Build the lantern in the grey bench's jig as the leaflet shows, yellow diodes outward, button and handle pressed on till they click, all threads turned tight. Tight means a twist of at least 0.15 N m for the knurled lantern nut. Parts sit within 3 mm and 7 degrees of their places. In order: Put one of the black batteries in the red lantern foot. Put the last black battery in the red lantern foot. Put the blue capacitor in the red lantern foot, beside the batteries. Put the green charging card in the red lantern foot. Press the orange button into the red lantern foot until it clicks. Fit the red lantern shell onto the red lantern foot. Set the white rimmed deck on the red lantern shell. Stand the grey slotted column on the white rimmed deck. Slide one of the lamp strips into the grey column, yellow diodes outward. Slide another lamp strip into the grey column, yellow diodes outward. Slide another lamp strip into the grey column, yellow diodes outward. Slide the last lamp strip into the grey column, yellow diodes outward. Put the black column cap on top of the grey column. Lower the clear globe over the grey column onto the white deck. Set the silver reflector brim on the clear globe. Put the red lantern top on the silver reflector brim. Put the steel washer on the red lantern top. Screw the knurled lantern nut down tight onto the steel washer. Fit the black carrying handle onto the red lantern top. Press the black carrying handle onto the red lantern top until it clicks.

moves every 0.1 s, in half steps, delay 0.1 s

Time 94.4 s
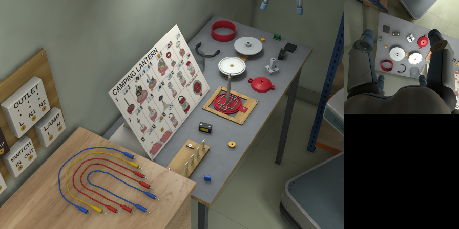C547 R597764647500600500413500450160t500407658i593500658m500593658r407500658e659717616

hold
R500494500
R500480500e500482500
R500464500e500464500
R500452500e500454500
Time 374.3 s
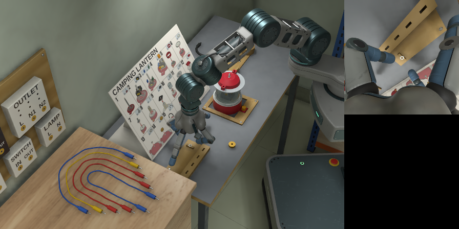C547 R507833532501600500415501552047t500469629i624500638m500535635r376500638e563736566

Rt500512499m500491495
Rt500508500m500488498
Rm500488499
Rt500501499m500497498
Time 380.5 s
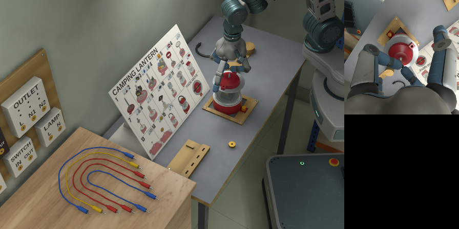C547 R544800585500600499415500552004t500488628i602500653m500511627r398500654e608708606

hold
R500500500
hold
hold
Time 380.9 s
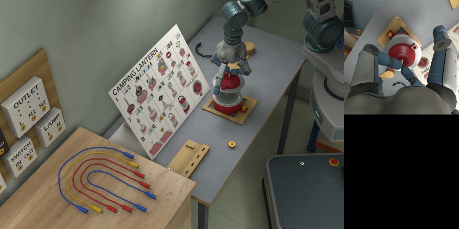C547 R544803586500600500415500552004t500488628i602500653m500511627r398500654e607708606

hold
hold
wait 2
R500504500
R498506502
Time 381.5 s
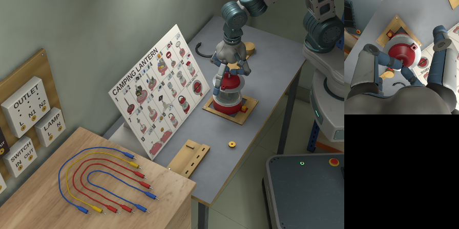C547 R544803586500600500415500552004t500488628i602500653m500511627r398500654e607708606

R498508502
R500506500
R502506500
R500506500
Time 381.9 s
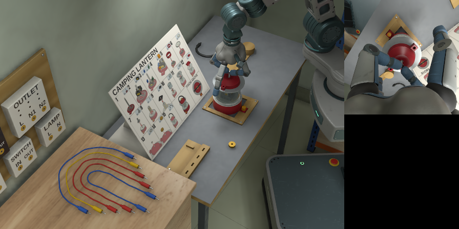C547 R544805586500600500415500552004t500488628i602500653m500511627r398500654e606708606

R500506500
R500504500
hold
hold
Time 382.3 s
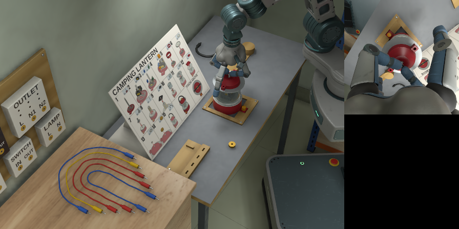C547 R544806586500600500415500552004t500488628i602500653m500511627r398500654e605709606

Rm500498498
R500502500t500501499m500499499
Rt500499500m500501500
Rt500496500m500503500
Rt500494500m500506500
